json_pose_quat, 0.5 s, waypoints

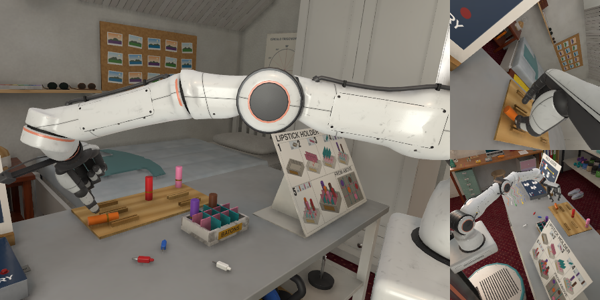R 864 128 78, -10 -43 -90, 88 -46 12, 19, tips 21 38 176, 22 95 178, 9 62 105, -14 57 93, -31 55 85. Base. Camera 182 628 432, 49 -84 -24, -86 -51 7
{"arm": {"position": [0.864, 0.128, 0.078], "rotation": [0.164, 0.841, 0.492, -0.156], "gripper": 0.019, "thumb": [0.021, 0.038, 0.176], "index": [0.022, 0.095, 0.178], "middle": [0.009, 0.062, 0.105], "ring": [-0.014, 0.057, 0.093], "little": [-0.031, 0.055, 0.085]}, "base": [0.000, 0.000, 0.000]}

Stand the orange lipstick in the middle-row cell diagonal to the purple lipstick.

{"arm": {"position": [0.865, 0.124, 0.029], "rotation": [0.164, 0.839, 0.495, -0.156], "index": [0.021, 0.095, 0.178], "ring": [-0.014, 0.058, 0.093], "little": [-0.030, 0.055, 0.084]}}
